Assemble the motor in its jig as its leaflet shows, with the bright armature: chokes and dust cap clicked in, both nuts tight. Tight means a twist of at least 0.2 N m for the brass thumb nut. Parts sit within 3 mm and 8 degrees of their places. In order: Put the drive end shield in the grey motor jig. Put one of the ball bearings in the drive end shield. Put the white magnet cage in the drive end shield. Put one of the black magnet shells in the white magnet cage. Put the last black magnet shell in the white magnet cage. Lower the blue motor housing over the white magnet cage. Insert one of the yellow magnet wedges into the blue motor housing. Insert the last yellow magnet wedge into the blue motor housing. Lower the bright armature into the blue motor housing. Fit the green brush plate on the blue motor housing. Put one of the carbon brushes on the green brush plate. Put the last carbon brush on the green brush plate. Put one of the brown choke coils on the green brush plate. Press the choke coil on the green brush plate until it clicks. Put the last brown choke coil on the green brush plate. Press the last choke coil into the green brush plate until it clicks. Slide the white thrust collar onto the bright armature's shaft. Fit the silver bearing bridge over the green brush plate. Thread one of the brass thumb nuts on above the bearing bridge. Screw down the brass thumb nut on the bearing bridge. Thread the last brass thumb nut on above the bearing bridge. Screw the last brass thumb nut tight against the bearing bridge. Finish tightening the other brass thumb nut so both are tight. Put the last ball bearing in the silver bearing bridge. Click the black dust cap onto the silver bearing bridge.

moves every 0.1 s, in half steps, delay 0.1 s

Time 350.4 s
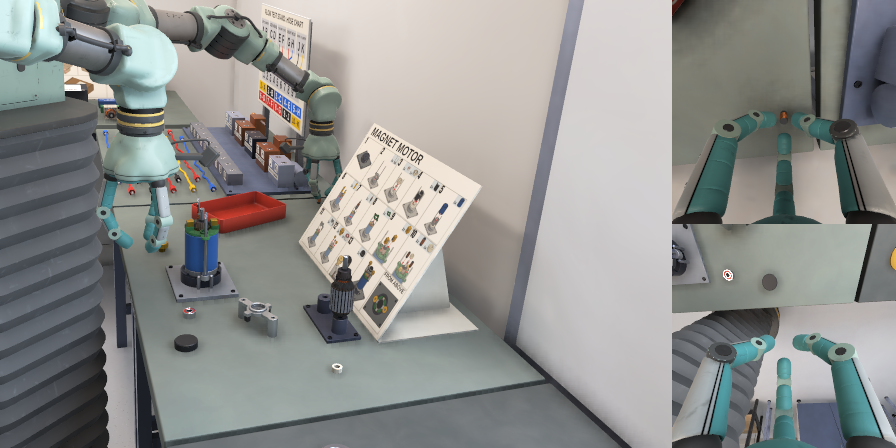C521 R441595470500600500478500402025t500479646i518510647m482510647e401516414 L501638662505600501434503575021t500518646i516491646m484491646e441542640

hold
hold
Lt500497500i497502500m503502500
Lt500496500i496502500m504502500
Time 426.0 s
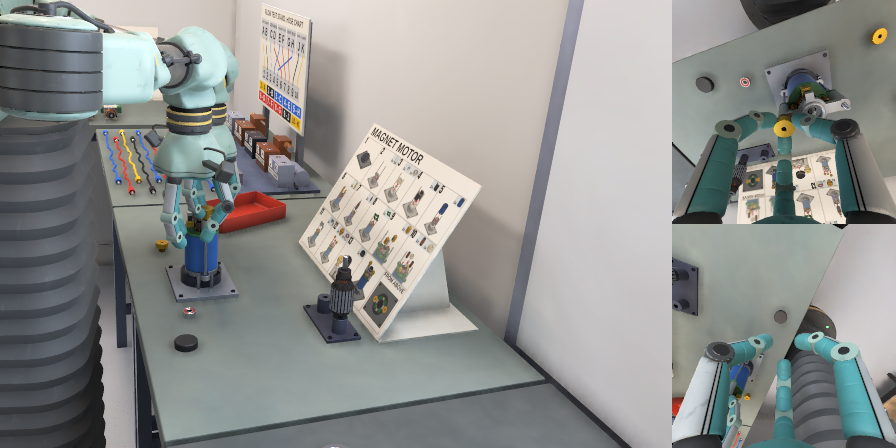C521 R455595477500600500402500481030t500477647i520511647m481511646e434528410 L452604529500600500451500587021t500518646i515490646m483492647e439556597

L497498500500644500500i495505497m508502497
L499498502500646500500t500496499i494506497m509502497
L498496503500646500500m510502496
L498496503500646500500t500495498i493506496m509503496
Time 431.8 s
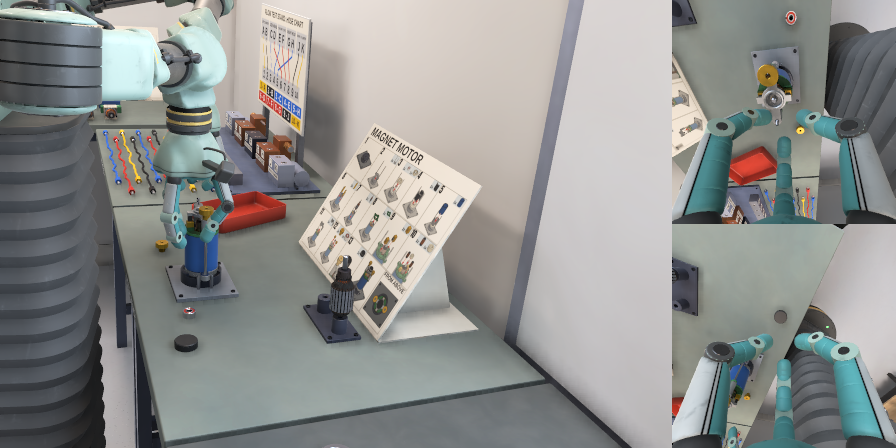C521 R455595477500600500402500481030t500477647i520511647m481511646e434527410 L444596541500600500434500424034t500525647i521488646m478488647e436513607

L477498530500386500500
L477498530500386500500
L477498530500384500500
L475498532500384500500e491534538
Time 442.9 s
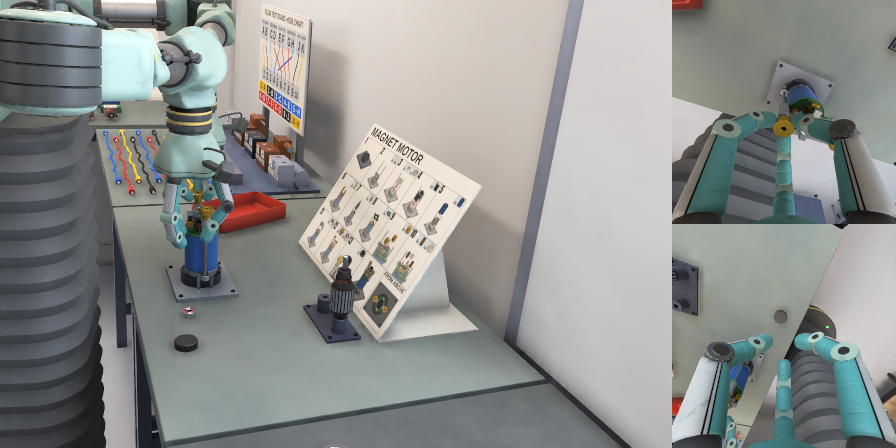C521 R455595477500600500402500481030t500477647i520511647m481511646e434527410 L446603547500600501591500459020t500518646i516491646m484491646e436530615

L496500502500644500500
L496500502500642500500
L496498502500642500500
L496498502500642500500
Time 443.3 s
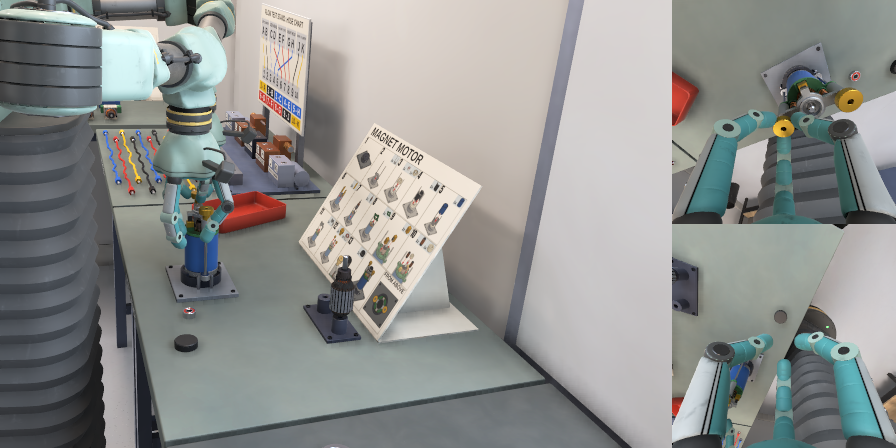C521 R455595477500600500402500481030t500477647i520511647m481511646e434527410 L446603547500600501524501403020t500518646i516491646m484491646e436522613

L499500502500644500500
L499500502499644502500
L499500502499644502500
L498498503500642500500
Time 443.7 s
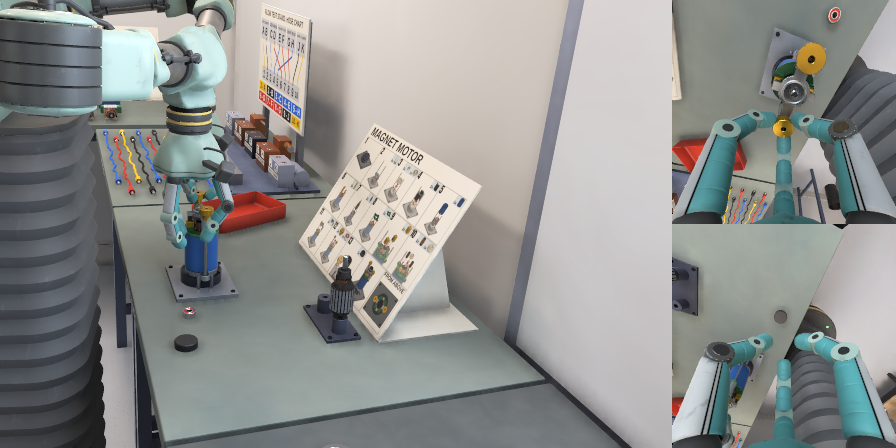C521 R455595477500600500402500481030t500477647i520511647m481511646e434527410 L446603547500600500455500410020t500517646i516491646m484491646e436518611

L499500502500642500500
L499500502500644500500
L499500502500644500500
L499500502498644499500
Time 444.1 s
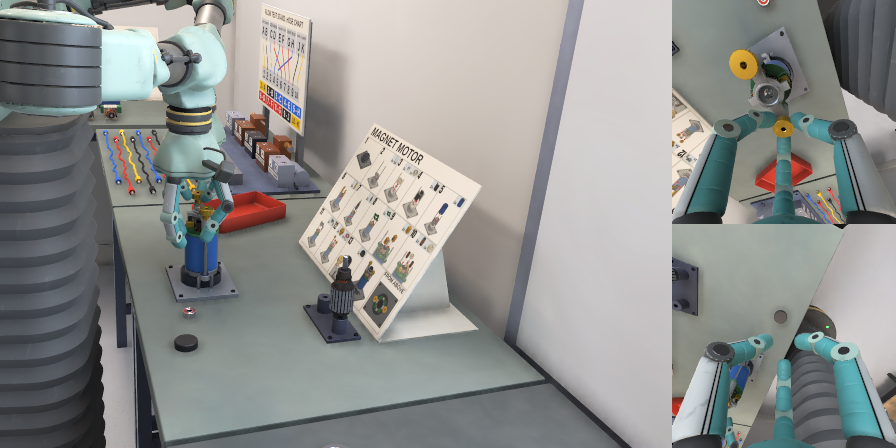C521 R455595477500600500402500481030t500477647i520511647m481511646e434527410 L446604547500600500402500480020t500517646i516491646m484491646e436513609

L497500500498642499500
L497500500500642500500
L497500500500636500500t500495498i495503498m505504498
L497500500500600500500t500498499i498501499m502501499
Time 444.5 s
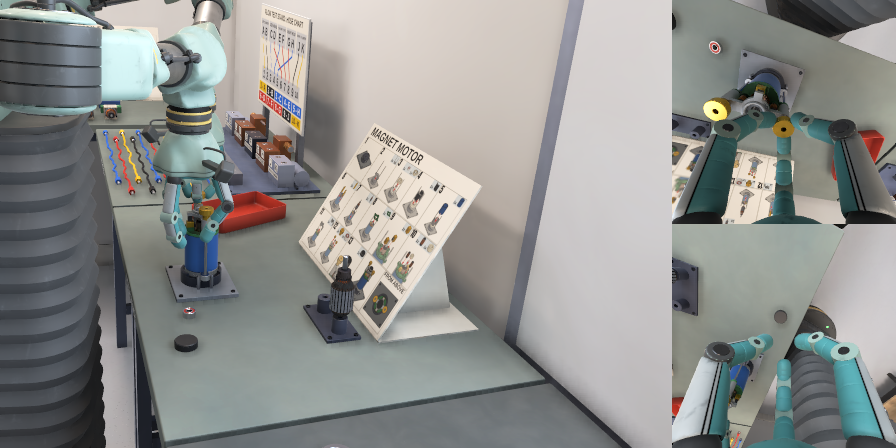C521 R455595477500600500402500481030t500477647i520511647m481511646e434527410 L446604547500600500412500547020t500517646i516491646m484491646e435510608

Lt500501500i501500500m500499500
L497500500500522500500t500502500i502499500m499499500
Lt500503500i503498500m498498500
L499498502t500503500
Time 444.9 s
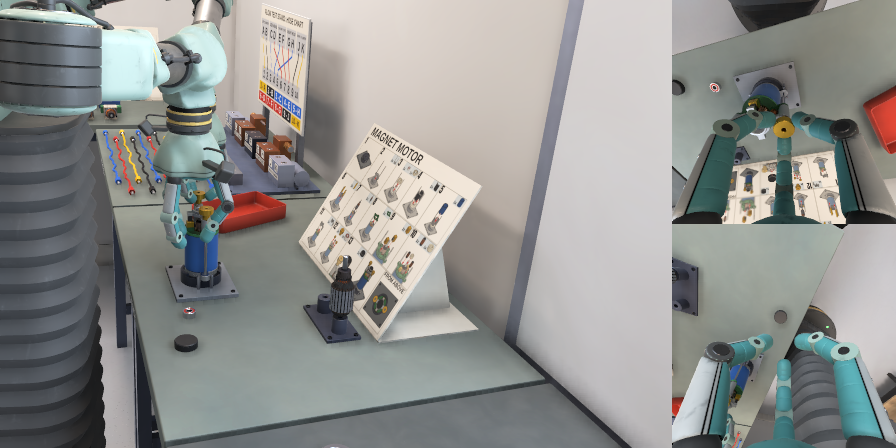C521 R455595477500600500402500481030t500477647i520511647m481511646e434527410 L446604547500600500440500580024t500519646i517490646m482490647e435508606

Li501499500
Lt500502500i501500500m499499500
hold
hold
Li501500501m499500500
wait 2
L497498500500454500500
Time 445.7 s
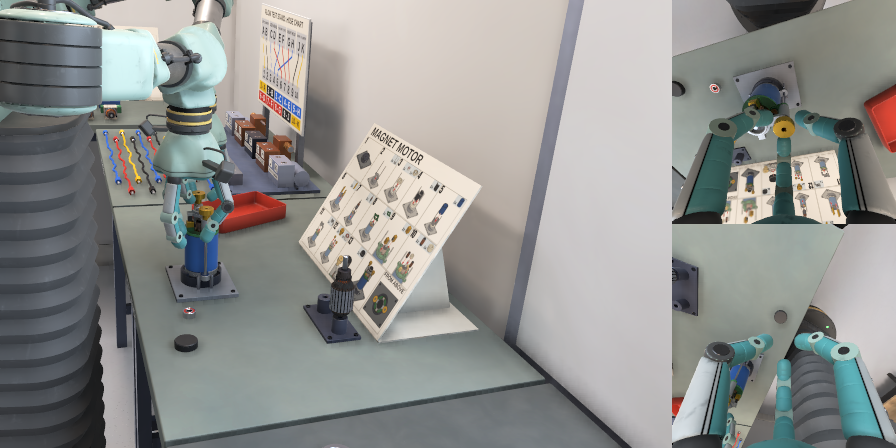C521 R455595477500600500402500481030t500477647i520511647m481511646e434527410 L446604547500600500440500580030t500523646i520489647m480489647e435508606

L497498500500408500500
L496498502500372500500
L496498502498360499500
L496498502500354500500
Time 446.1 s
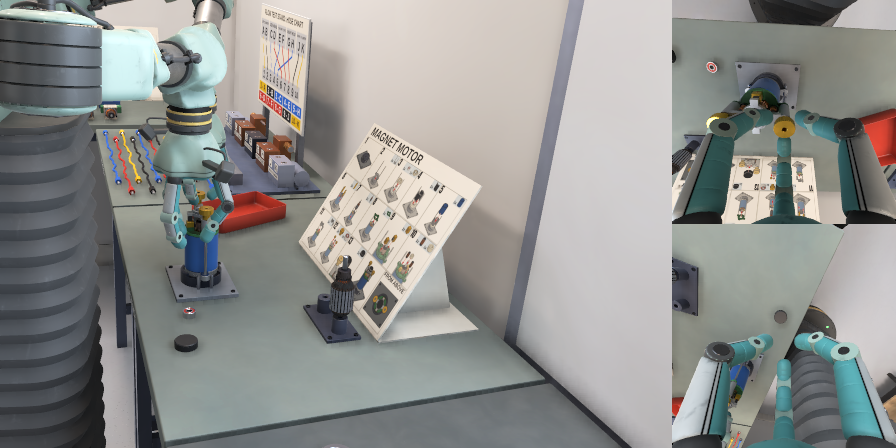C521 R455595477500600500402500481030t500477647i520511647m481511646e434527410 L446604547500600500410500543031t500523646i520489647m480489647e435511608

L497498500500354500500
L497498500500352500500
L499498502500352500500
L499496502500352500500
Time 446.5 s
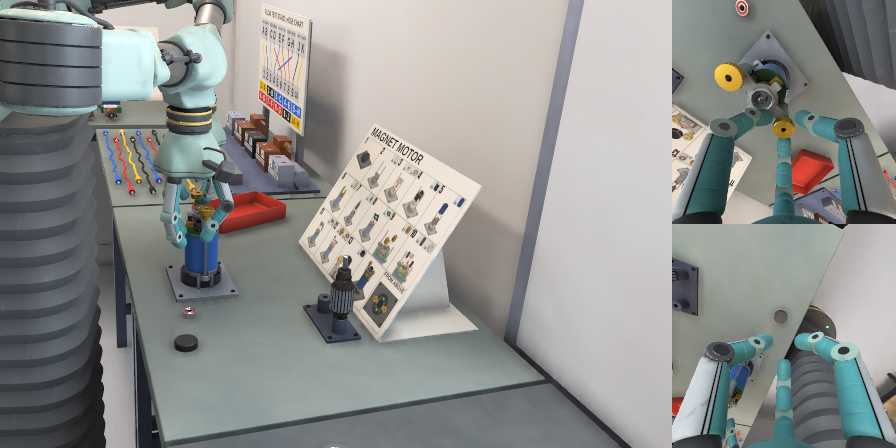C521 R455595477500600500402500481030t500477647i520511647m481511646e434527410 L446604547500600500404500473031t500523646i520489647m480489647e436514609

L498498503501354498500
L496496502501354498500
L496498502501354498500
L497498500498352499500
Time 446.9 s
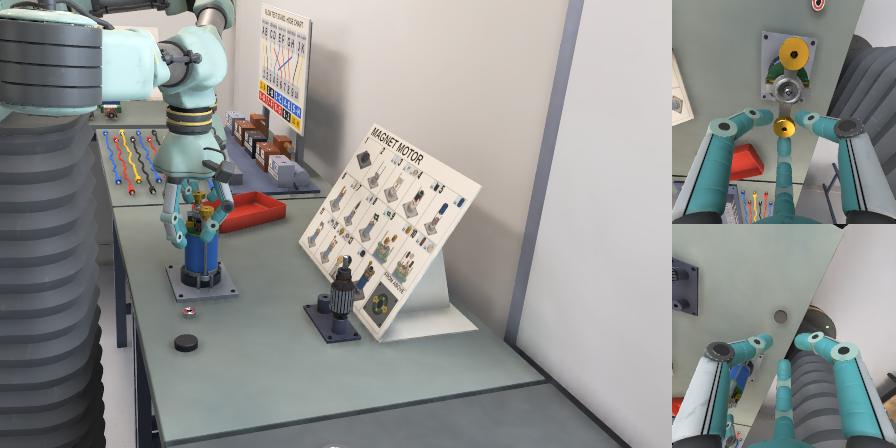C521 R455595477500600500402500481030t500477647i520511647m481511646e434527410 L446604547500600501454500411031t500523646i520489647m480489647e436518611

L497498500498352499500
L497498500500352500500
L496496502500352500500
L497496500500352500500
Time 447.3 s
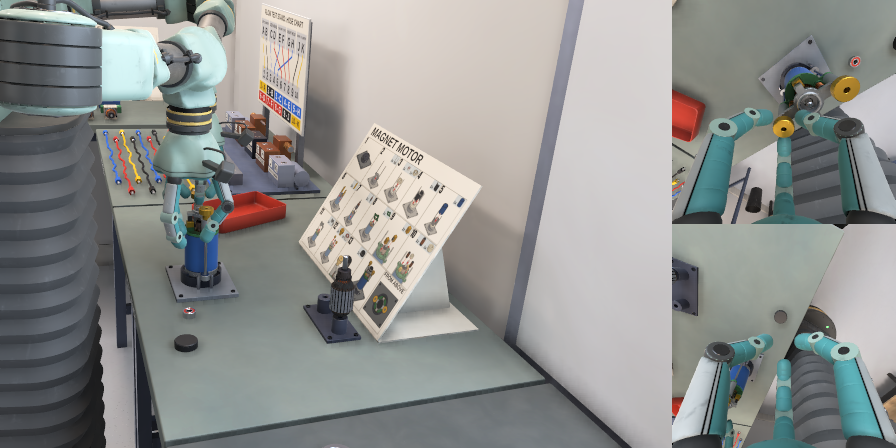C521 R455595477500600500402500481030t500477647i520511647m481511646e434527410 L446604547500600500534500406031t500523646i520489647m480489647e436524613

L496498502500352500500
L496498502500354500500
L498498503500354500500
L499498502500354500500
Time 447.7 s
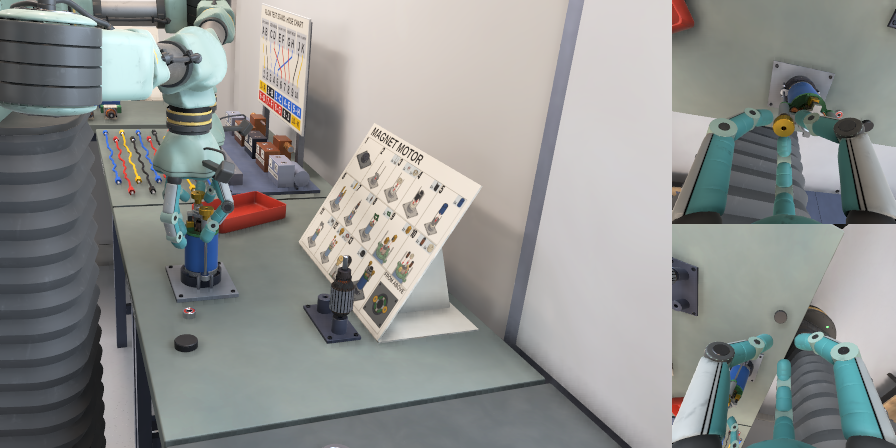C521 R455595477500600500402500481030t500477647i520511647m481511646e434527410 L446603547500600500596500471031t500523646i520489647m480489647e436532615

L499498502500352500500
L497498500500352500500
L497498500500352500500
L497498500500354500500
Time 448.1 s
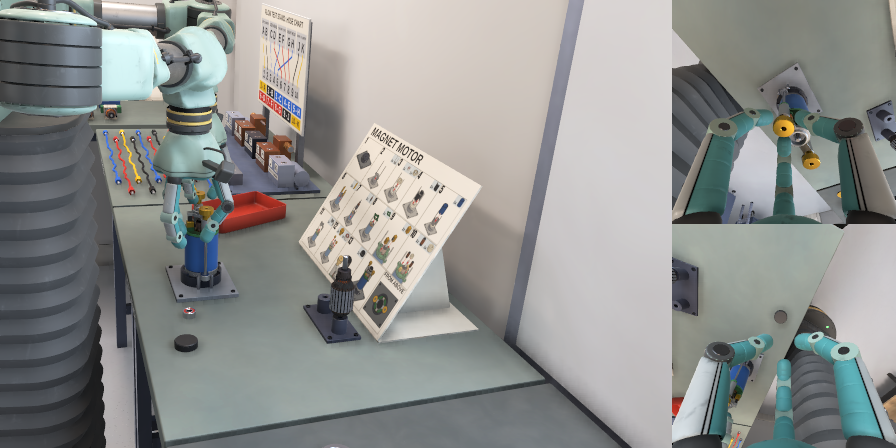C521 R455595477500600500402500481030t500477647i520511647m481511646e434527410 L446603547500600500591501542031t500523646i520489647m480489647e436537616

L496498502500354500500
L496498502500352500500
L498498503500352500500t500496500i496502500m504502500
L499498502500352500500i495503500m505502500
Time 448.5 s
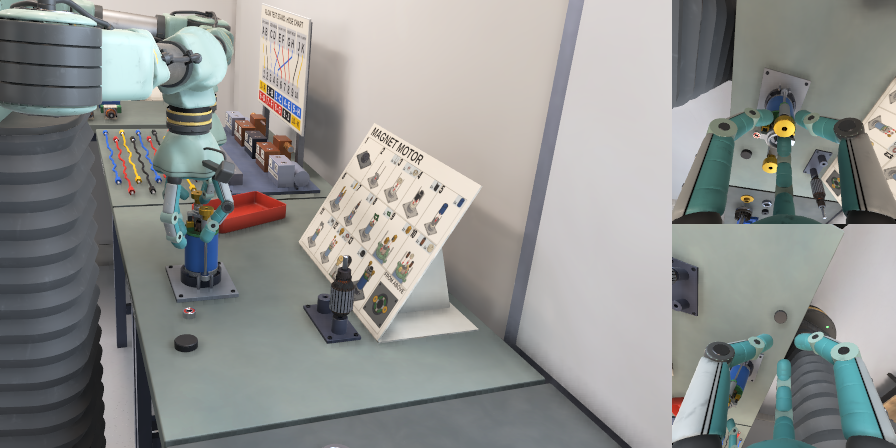C521 R455595477500600500402500481030t500477647i520511647m481511646e434527410 L446603547500600500531500595031t500523646i520489647m480489647e435545617

L499498502500360500500t500495500i495503500m505502500
L497498500500400500500t500495500i495503500m505503500
L497498500500444500500t500499500i497501499m501501499
Lt500497498i493503496m505504497
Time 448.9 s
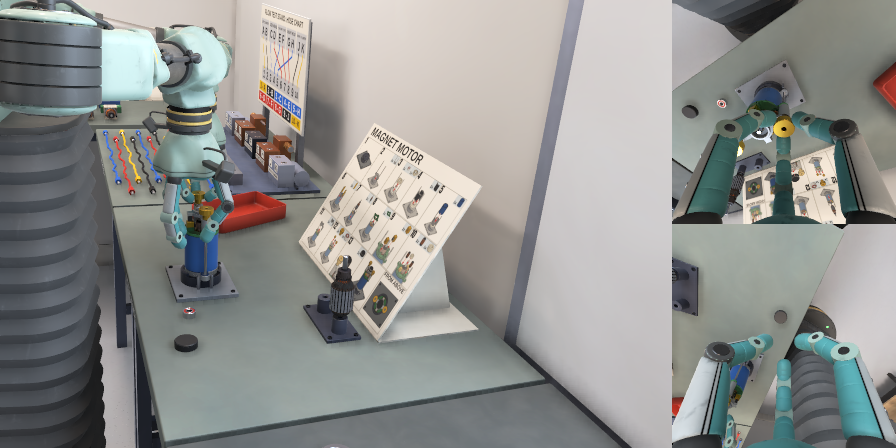C521 R455595477500600500402500481030t500477647i520511647m481511646e434527410 L446603547500600500456500590022t500519647i517491648m484490647e434552616

Lt500494496i489505494m509506495
Li490504495m508506496
Li491503496
L496496502500524500500t500494498
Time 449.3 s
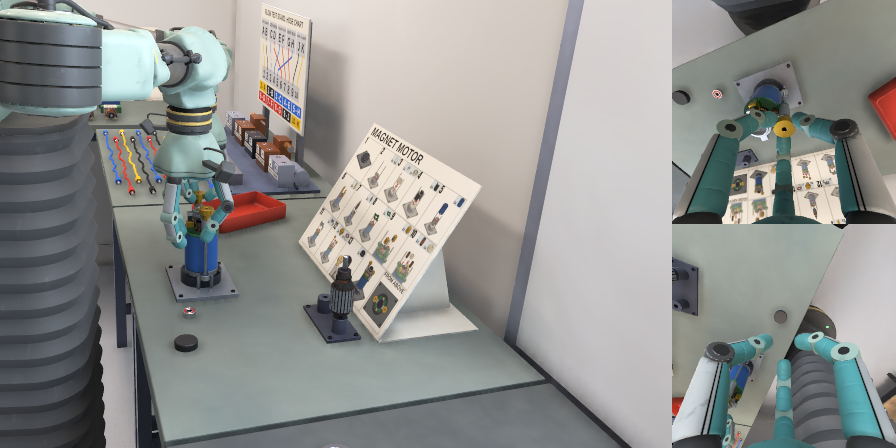C521 R455595477500600500402500481030t500477647i520511647m481511646e434527410 L446604547500600500448500585020t500518646i516492647m485491646e434553616

L496496502500568500500
L496496502500610500500t500495499i493503497m506504497
L498496503500634500500t500496498i495504497m506502497
L499496502500644500500t500496498
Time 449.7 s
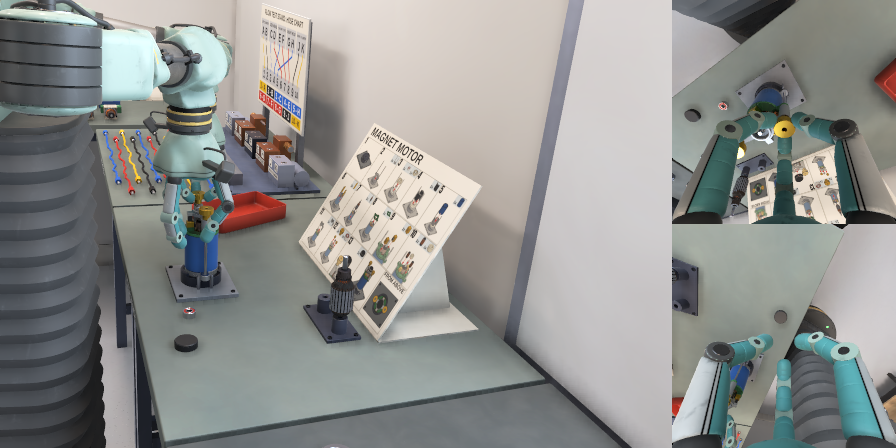C521 R455595477500600500402500481030t500477647i520511647m481511646e434527410 L446604547500600500484500599020t500518646i515491647m484492647e435548616

L499496502500646500500m508503497
L499496502500646500500t500495498i493505497
L497496500500646500500t500494498i492505496m509504496
L497496500500646500500
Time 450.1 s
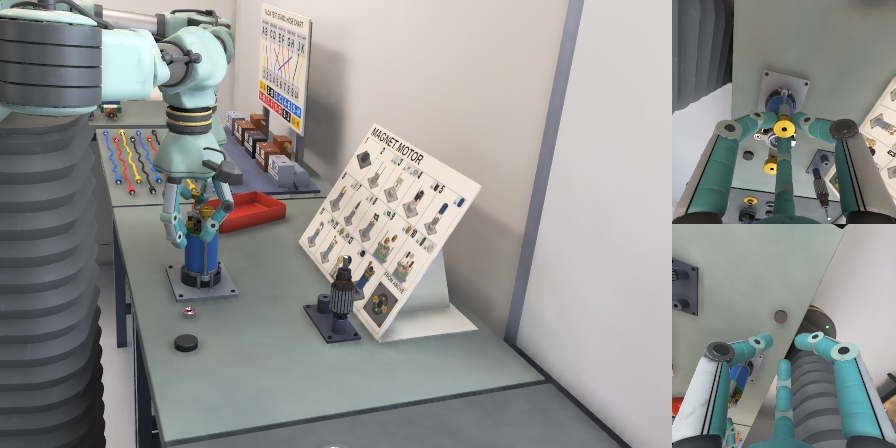C521 R455595477500600500402500481030t500477647i520511647m481511646e434527410 L446604547500600500561500579020t500518646i515491647m484491647e436540616

L497496500498648499500
L497496500498648499500
L497496500500648500500
L497498500500648500500
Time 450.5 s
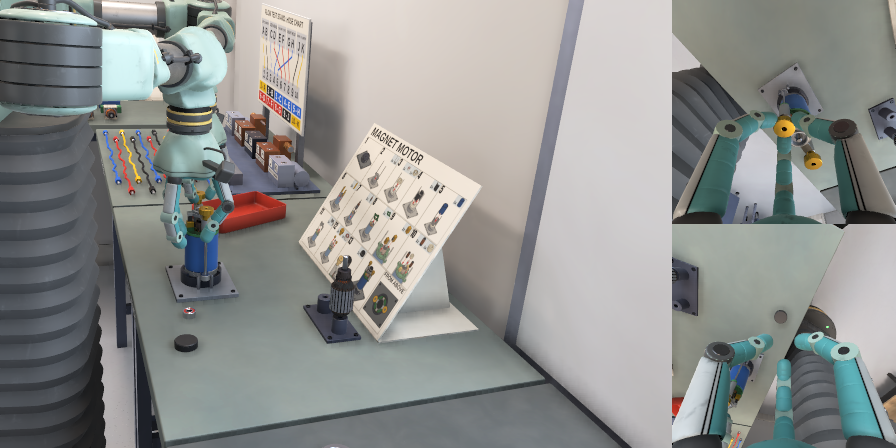C521 R455595477500600500402500481030t500477647i520511647m481511646e434527410 L446604547500600500600500509020t500518646i515491647m484491646e436532615

L497498500500648500500
L497498500500646500500
L496498502500646500500
L496498502500646500500i492506496
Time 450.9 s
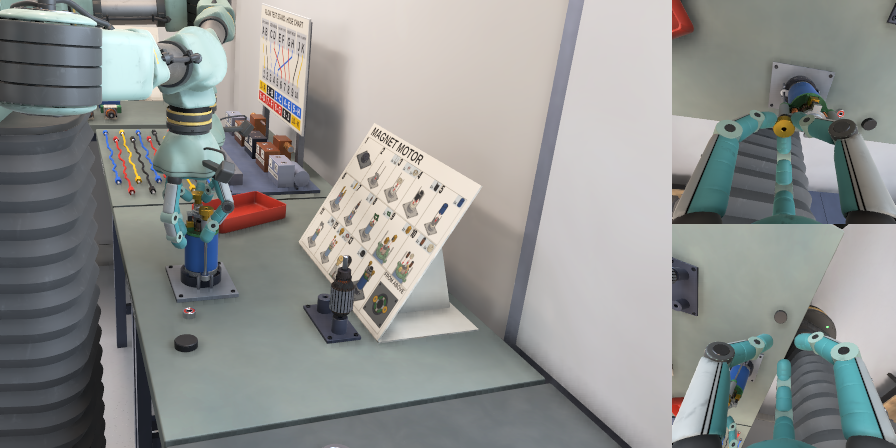C521 R455595477500600500402500481030t500477647i520511647m481511646e434527410 L446604547500600500581500441020t500518646i515491647m485491646e436527614

L497496500500648500500
L497496500500648500500
L497498500500648500500
L496498502500648500500
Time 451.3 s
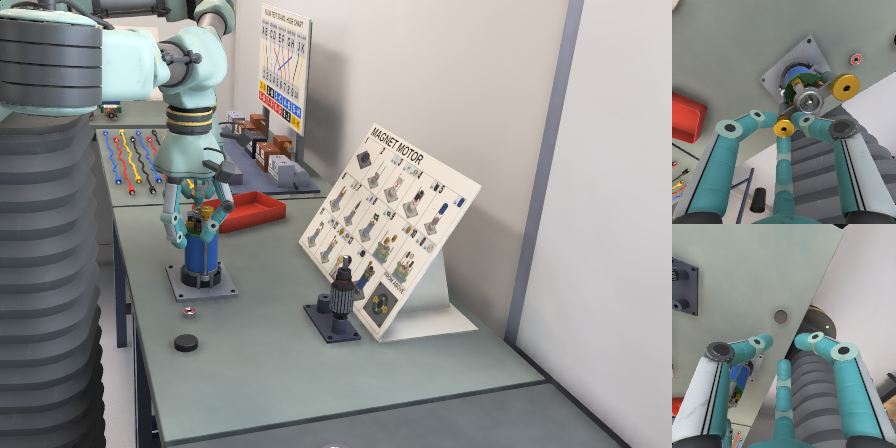C521 R455595477500600500402500481030t500477647i520511647m481511646e434527410 L446604547500600501511501401020t500518646i516491647m485491646e436521612

L496498502500648500500
L496496502500648500500
L497498500500646500500
L497498500500646500500
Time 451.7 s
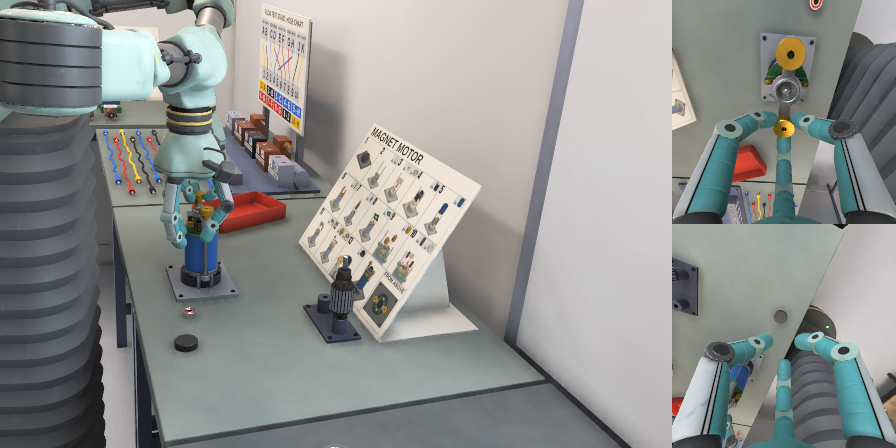C521 R455595477500600500402500481030t500477647i520511647m481511646e434527410 L446604547500600500435501424020t500518646i516491647m485491646e436516610

L497498500500646500500
L496498502500648500500
L496498502500648500500
L497498500500648500500
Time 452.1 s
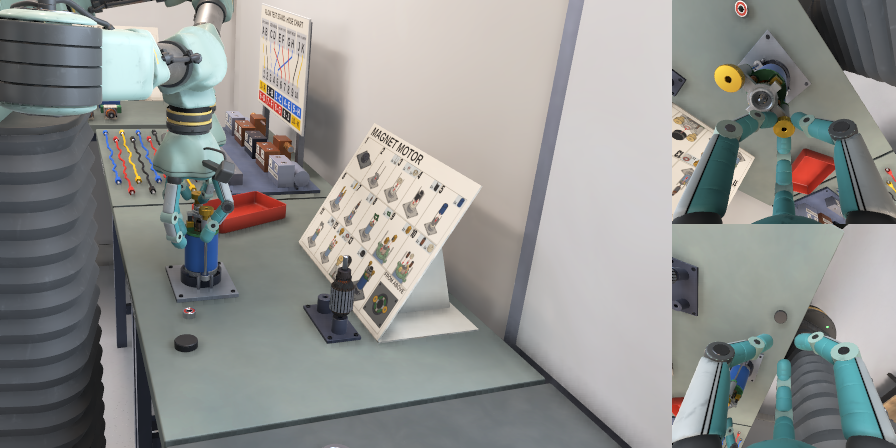C521 R455595477500600500402500481030t500477647i520511647m481511646e434527410 L446604547500600500400500507020t500518646i515491647m484491646e435511608

L497498500500648500500
L499498502500622500500t500497498i496503498m505502498
L497498500500578500500t500499500i501500500m501500500
L498498503500538500500t500501500i502499500m499499500
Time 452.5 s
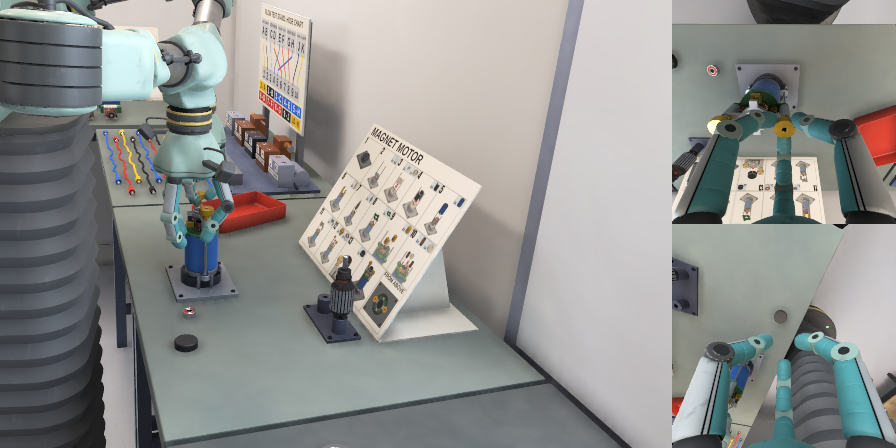C521 R455595477500600500402500481030t500477647i520511647m481511646e434527410 L446604547500600500428500570020t500518646i515492647m484491646e435508607

Lt500503500i503499500m498498500
Lt500504500i503498500m497498500
hold
L497496500i502498500m498499500
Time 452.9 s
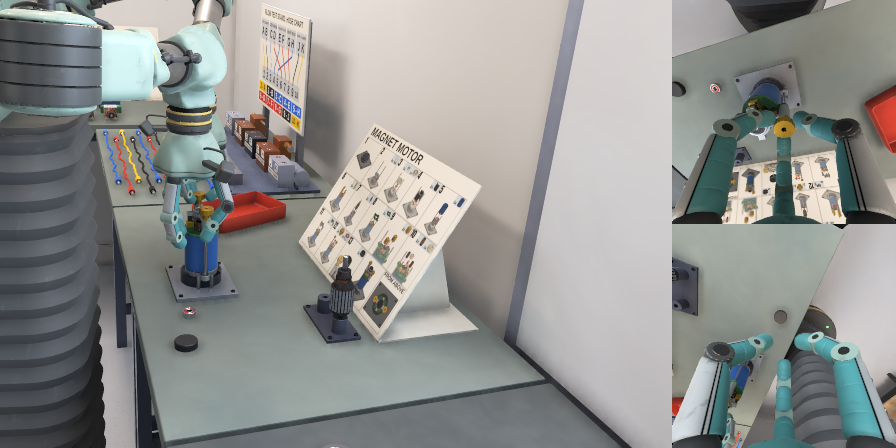C521 R455595477500600500402500481030t500477647i520511647m481511646e434527410 L446604547500600500441500581026t500521646i518490647m482489647e435508606

hold
hold
hold
L496498502500454500500
L498498503500408500500
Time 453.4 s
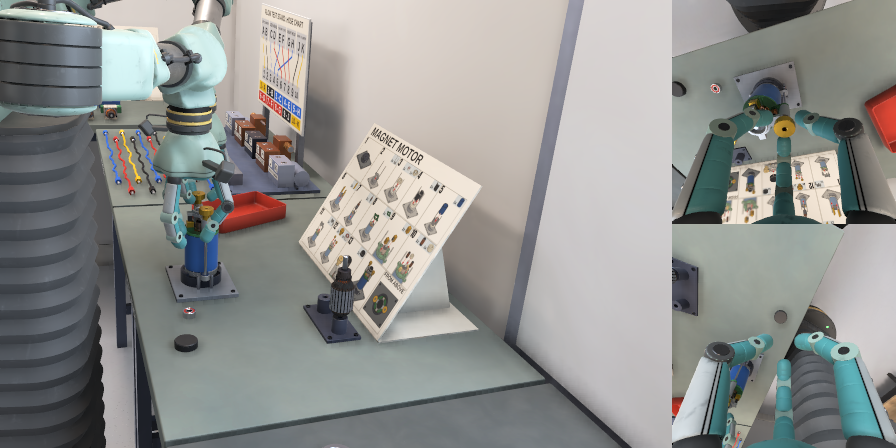C521 R455595477500600500402500481030t500477647i520511647m481511646e434527410 L446604547500600500437500578030t500523647i520488647m480488647e435508606

L498498503500372500500
L499498502500358500500
L497498500500354500500
L497498500500352500500
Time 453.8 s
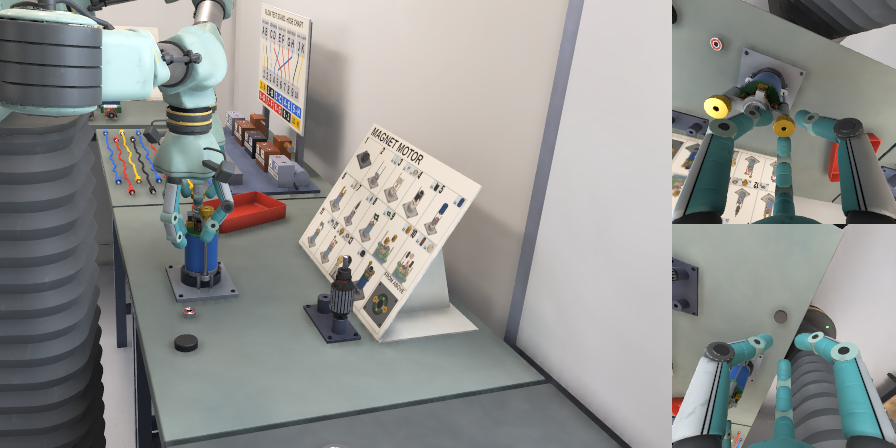C521 R455595477500600500402500481030t500477647i520511647m481511646e434527410 L446604547500600500403500524030t500523647i520488647m480488647e435510608

L497498500500352500500
L496498502500352500500
L496498502500354500500
L496498502500354500500
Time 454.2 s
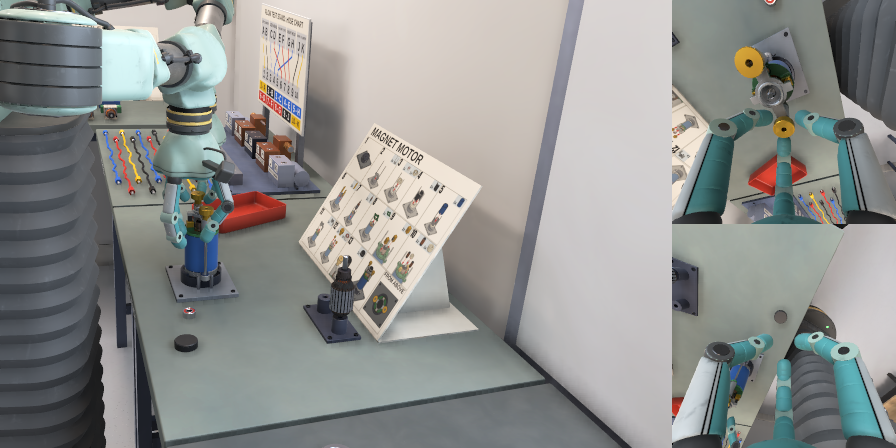C521 R455595477500600500402500481030t500477647i520511647m481511646e434527410 L446604547500600500416500445030t500523647i520488647m480488647e436514609

L497498500500354500500
L499498502500352500500
L499498502500352500500
L498498503500352500500
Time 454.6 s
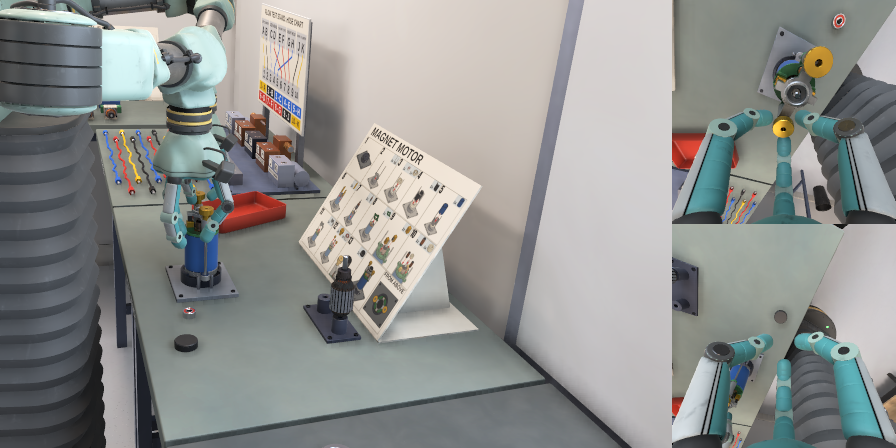C521 R455595477500600500402500481030t500477647i520511647m481511646e434527410 L446604547499600500483500401030t500523647i520488647m480488647e436519612

L496498502500352500500
L497498500501352498500
L497498500500354500500
L497498500500354500500
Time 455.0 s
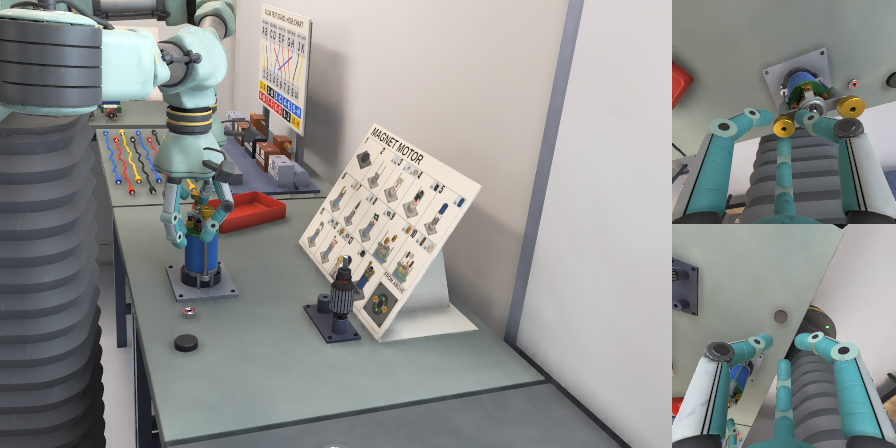C521 R455595477500600500402500481030t500477647i520511647m481511646e434527410 L446604547500600500562500421030t500523647i520488647m480488647e436524614

L496498502500354500500
L496498502500352500500
L498498503500352500500
L497498500500352500500
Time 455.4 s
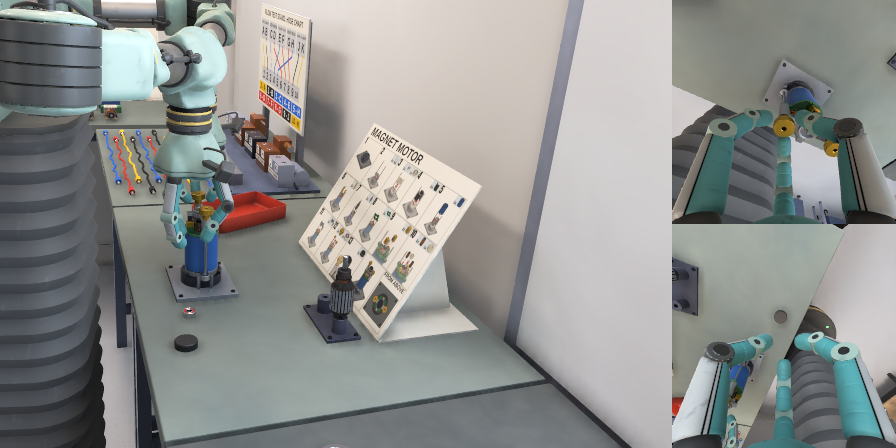C521 R455595477500600500402500481030t500477647i520511647m481511646e434527410 L446604547500600500600500492030t500523647i520488647m480488647e436531615

L497498500500352500500
L497498500500354500500
L497498500500354500500
L496498502500354500500
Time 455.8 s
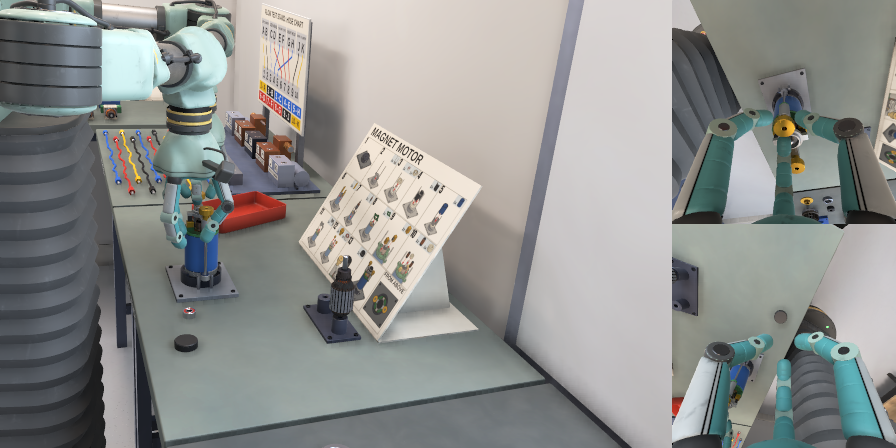C521 R455595477500600500402500481030t500477647i520511647m481511646e434527410 L446604547500600500574500568030t500523647i520488647m480488647e436538616

L498498503500352500500
L498498503500352500500t500496500i496502500m504502500
L499498502500352500500t500495500i496503500m505503500
L497498500500360500500t500495500i495503500
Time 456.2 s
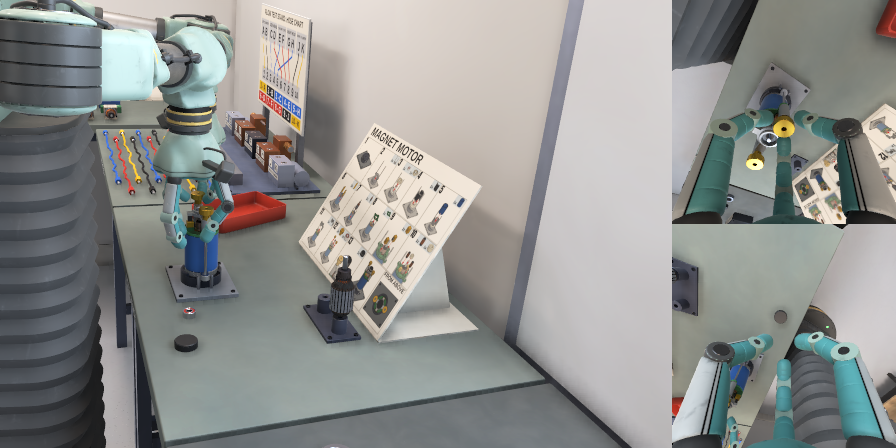C521 R455595477500600500402500481030t500477647i520511647m481511646e434527410 L446604547500600500490500599025t500520647i518490647m483490647e435548616

L497498500500398500500t500495500i495503500m505503500
Lt500499499i498501499m502501499
L497498500500478500500t500495498i494503497m506504497
Lt500493497i491505495m509506495
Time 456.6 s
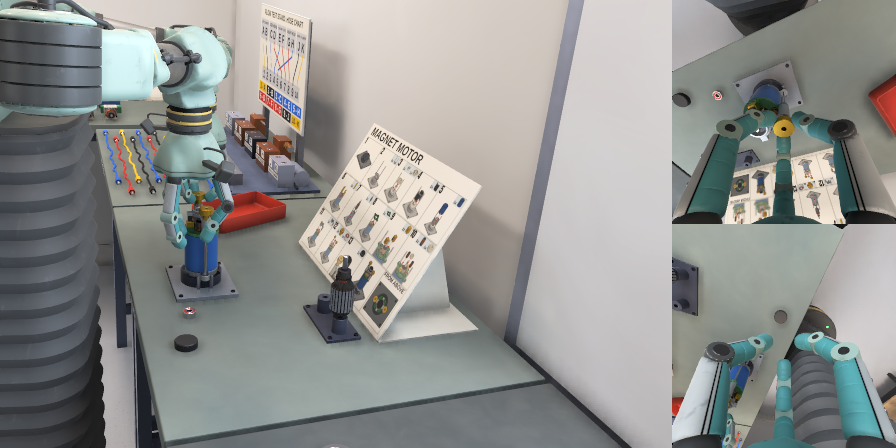C521 R455595477500600500402500481030t500477647i520511647m481511646e434527410 L446604547500600500449500586022t500519647i517491647m484490647e434552616

Lt500493497
Li491504496
L497498500500526500500
L497498500500570500500
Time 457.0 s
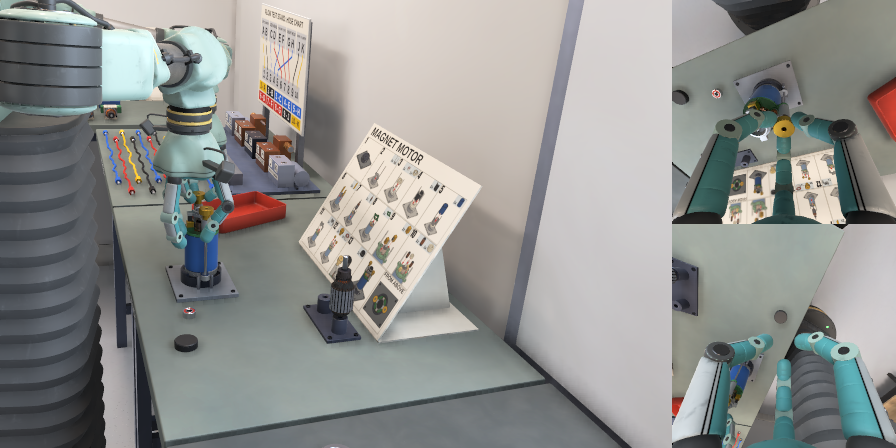C521 R455595477500600500402500481030t500477647i520511647m481511646e434527410 L446604547500600500450500586020t500518647i516491647m485491647e434552616

L497498500500610500500
L498498503500634500500
L498496503500642500500
L499498502500646500500
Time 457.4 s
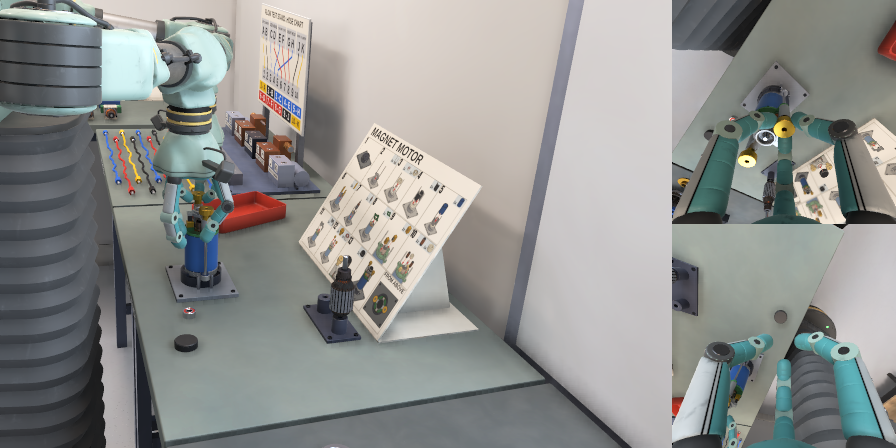C521 R455595477500600500402500481030t500477647i520511647m481511646e434527410 L446604547500600500504500600020t500518647i515491646m484492647e435547616

L497498500500646500500i494506496m509503496
L497498500500646500500
L497496500500646500500
L497498500500648500500
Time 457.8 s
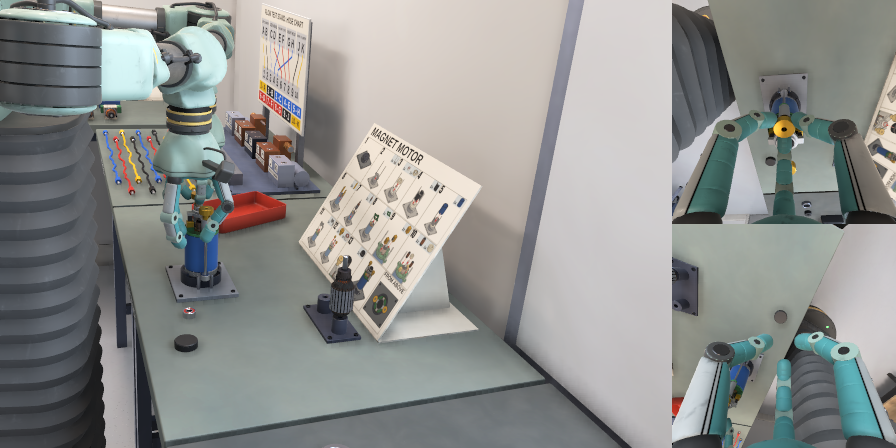C521 R455595477500600500402500481030t500477647i520511647m481511646e434527410 L446604547500600500582500557020t500518647i516491646m485492647e436537616

L497498500499648502500
L496498502499648502500
L498498503500648500500
L497498500498648499500
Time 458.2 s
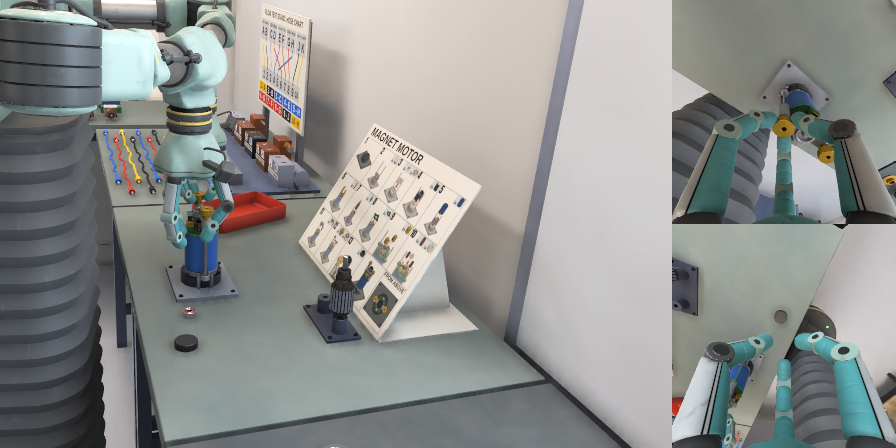C521 R455595477500600500402500481030t500477647i520511647m481511646e434527410 L446604547499600500599501489020t500518646i516491646m485491646e436532615

L497498500498646499500
L497496500500646500500
L498498503500646500500
L499498502500648500500
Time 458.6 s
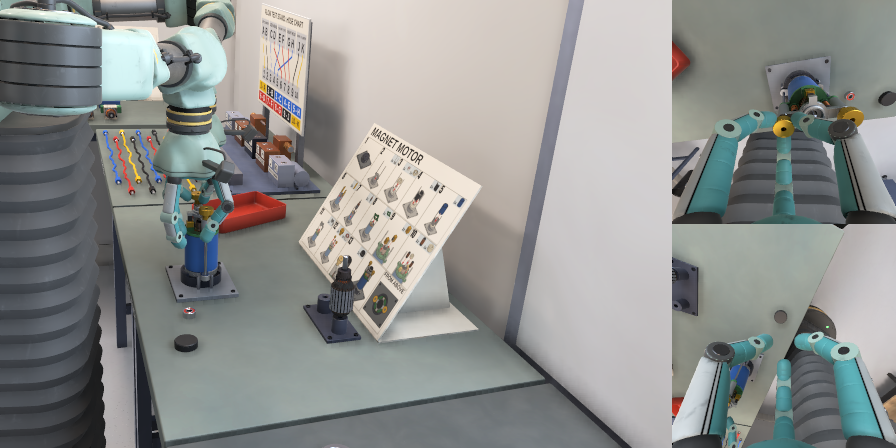C521 R455595477500600500402500481030t500477647i520511647m481511646e434527410 L446604547500600500551500414020t500518646i516491646m485491646e436524613

L497498500500648500500
L497498500500648500500
L497498500500648500500
L497498500500648500500
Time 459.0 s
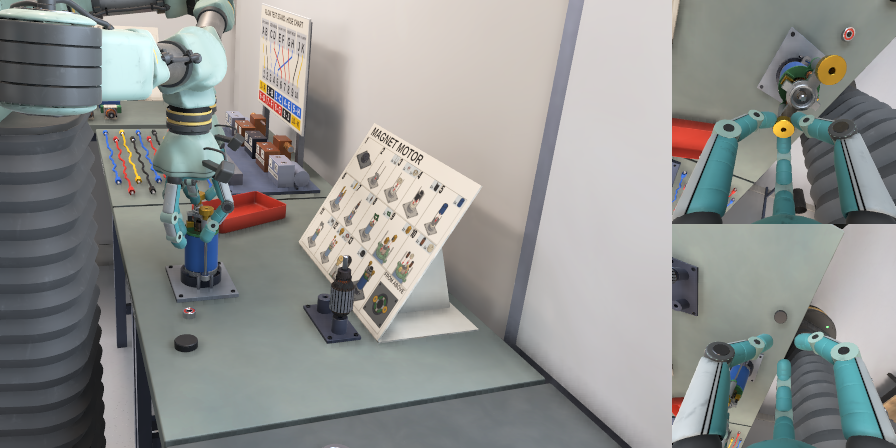C521 R455595477500600500402500481030t500477647i520511647m481511646e434527410 L446604547500600500481500402020t500518646i516491646m485491646e436519611

L497498500500648500500
L497498500500648500500
L499498502500646500500
L498498503500646500500
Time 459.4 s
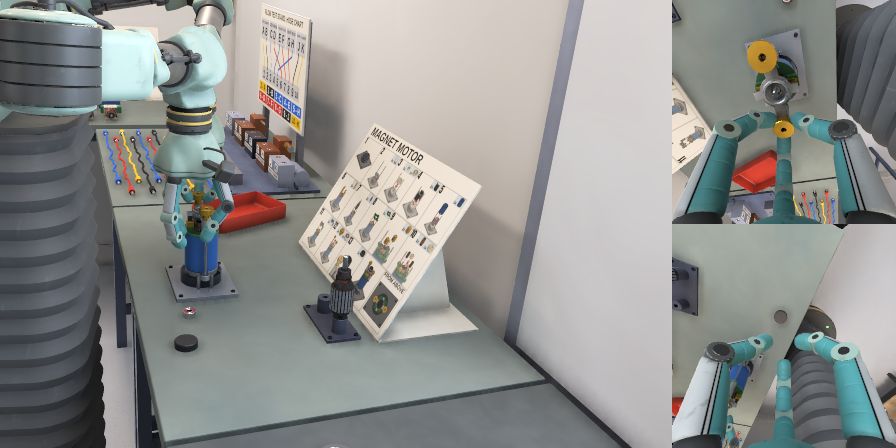C521 R455595477500600500402500481030t500477647i520511647m481511646e434527410 L446604547500600501415500448020t500518646i516491646m484491647e436514609

L497498500500646500500
L497498500500648500500
L497498500500648500500
L497498500499648502500
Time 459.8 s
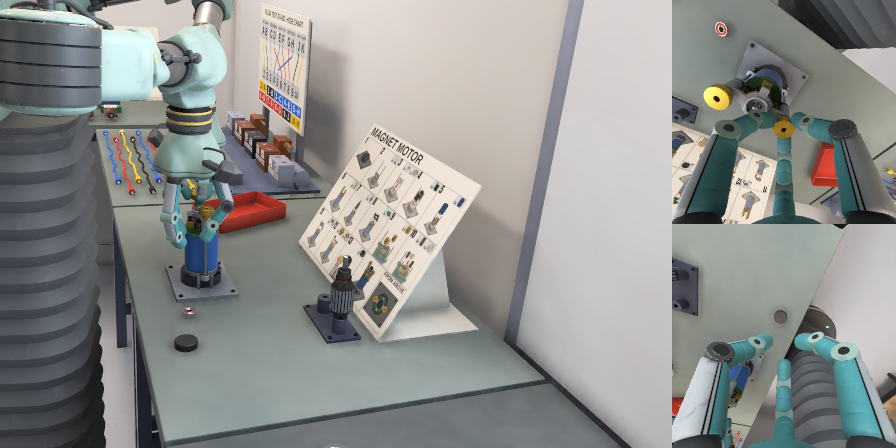C521 R455595477500600500402500481030t500477647i520511647m481511646e434527410 L446604547500600500404500527020t500518646i515491646m484491647e436511607

L497498500500624500500t500497499i497503499m505502498
L497498500500578500500t500499500i500500501m501500500
L497498500500538500500t500501500i501499500m499499500
Lt500503500i502499500m498498500
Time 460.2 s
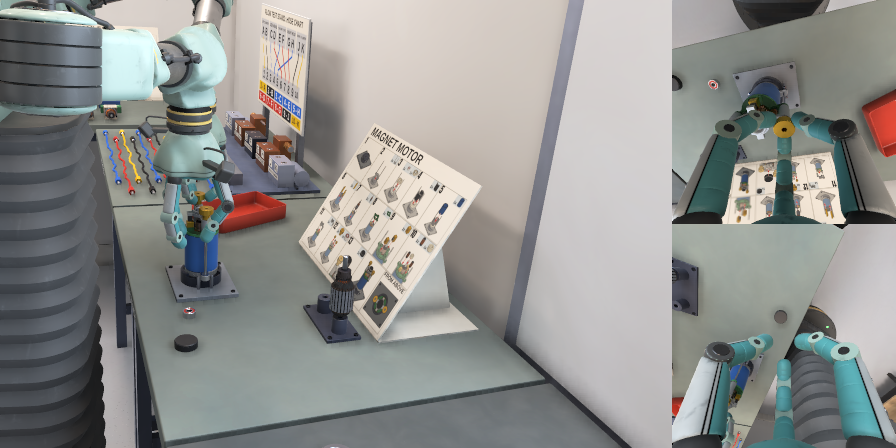C521 R455595477500600500402500481030t500477647i520511647m481511646e434527410 L446604547500600500438500578022t500519647i516490647m483491647e435508606

Lt500504499i504498499m497498499
L498498503i503499500m498498500
Lt500502500i502499500m498499500
Lm499499500
